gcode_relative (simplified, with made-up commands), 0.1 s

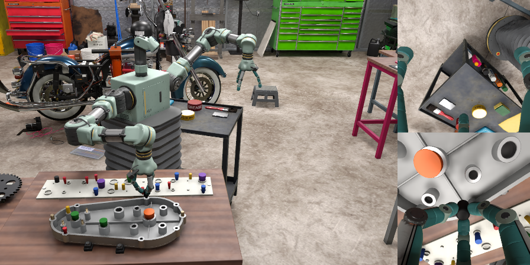R 459 -471 1107, -1 0 -100, -93 37 1, 16, tips 0 -17 146, 13 7 147, -13 7 146. L 414 435 1300, 0 0 -100, 0 -100 0, 142, tips 0 82 147, 71 -41 147, -71 -41 147. Base. Camera 1284 -1331 1909, -50 75 -42, 83 56 1

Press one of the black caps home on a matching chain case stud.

T1 G91 G1 X24.5 Y3.4 Z0.5 A0.0 B0.0 C0.0 S1.1
